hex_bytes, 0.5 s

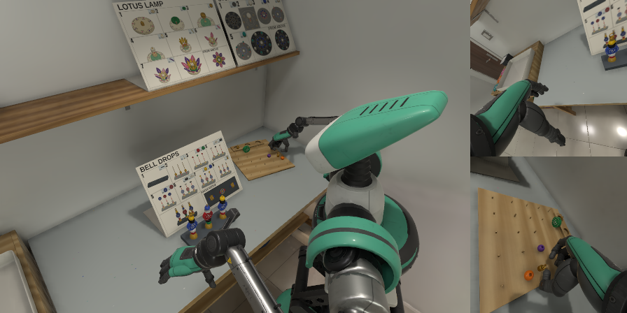R 239 844 1285, 0 100 1, -95 -1 32, 14, tips 17 26 107, 17 67 108, 7 44 74, -10 40 66, -22 39 59. L -111 652 411, 1 100 -1, 95 -1 -31, 96, tips 15 12 123, 21 -106 124, 4 -106 125, -13 -107 122, -28 -104 102. Base. Camera 883, 0 56 83, 100 0 0

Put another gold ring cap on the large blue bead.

7F57FA880800800800DAF800800800800800800800800800800800800800800800800800800800800800000800800800800800800800800800800800800800800800800800800
